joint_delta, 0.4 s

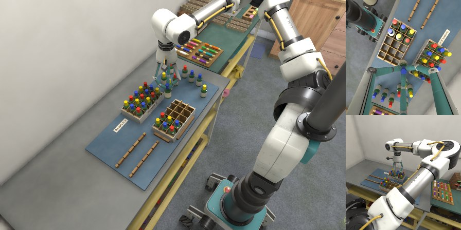R joints 128 29 -110 111 116 -78 71, 537 -51 1006, 0 0 -100, 100 7 0, 12, tips 0 -12 198, 11 6 198, -10 6 199. Torso joints 286. Base. Camera 106 448 1666, 38 -47 -80, -78 -62 0

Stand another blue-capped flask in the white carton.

R486455499545484549567488t500510497i485492494m514492495 B500500500
